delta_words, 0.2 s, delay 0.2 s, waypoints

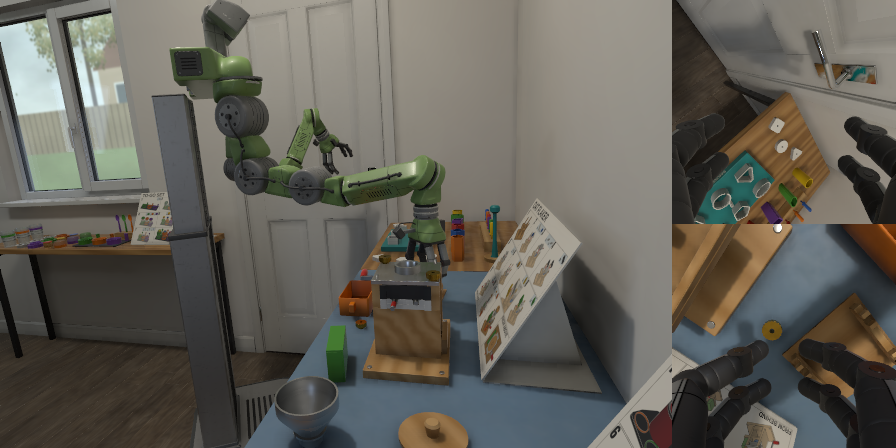R 201 366 991, -1 100 1, -42 -1 91, 24, tips 18 -20 147, 18 20 146, -18 20 146, -18 -19 146. L 12 137 1911, 44 81 39, 61 -59 54, 98, tips 19 57 147, 18 -57 147, -18 -57 147, -18 57 147. Base. Camera 466, -2 21 98, 100 8 0

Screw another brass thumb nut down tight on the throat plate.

R left 4 down 34 near 19 tipnear 1 ccw 5 open 1t500500500i500499500m500500500r500500500 L right 0 tipaway 0 open 1t500500500i500500500m500500500r500500500 B500501500
